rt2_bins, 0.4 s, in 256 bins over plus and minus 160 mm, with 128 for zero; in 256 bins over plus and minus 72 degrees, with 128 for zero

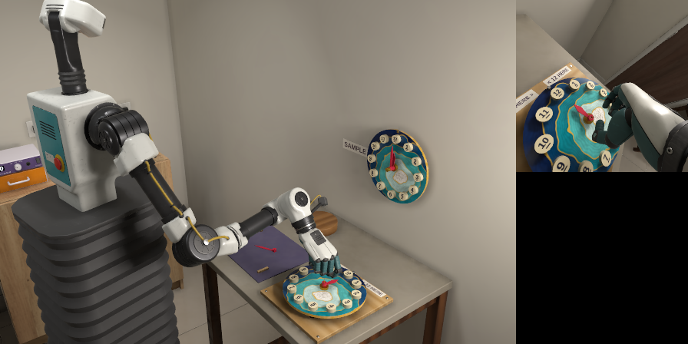R 359 -548 890, -1 1 -100, -9 -100 -1, 14, tips 17 26 107, 17 68 108, 7 44 74, -10 40 66, -21 39 60. Base. Camera -584 -1231 1729, 65 64 -41, 69 -72 -4

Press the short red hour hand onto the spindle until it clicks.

0 156 124 101 128 127 119 205 128 126 128 128 130 128 128 128 128 128 128 128 128 128 128 128 128 128
